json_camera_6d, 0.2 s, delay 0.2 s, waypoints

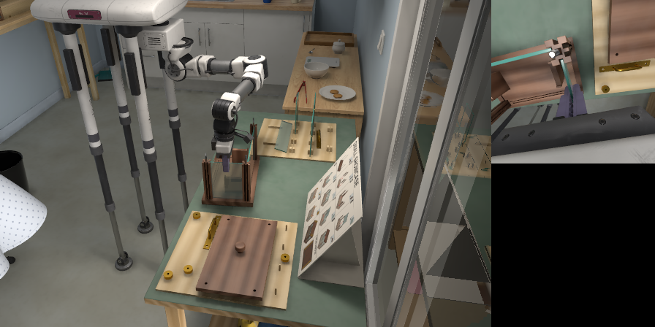R -68 15 1453, 1 84 55, -10 54 -83, 3. Base. Camera 965, -1 -84 -55
{"arm": {"position": [-0.068, 0.015, 1.453], "rotation": [0.994, 0.047, -0.094, -0.104, 0.544, -0.833], "gripper": 0.003}, "base": [0.000, 0.000, 0.000]}

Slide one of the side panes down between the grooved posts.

{"arm": {"position": [-0.067, 0.017, 1.454], "rotation": [0.995, 0.046, -0.093, -0.103, 0.542, -0.834], "gripper": 0.018}, "base": [0.000, 0.001, 0.000]}
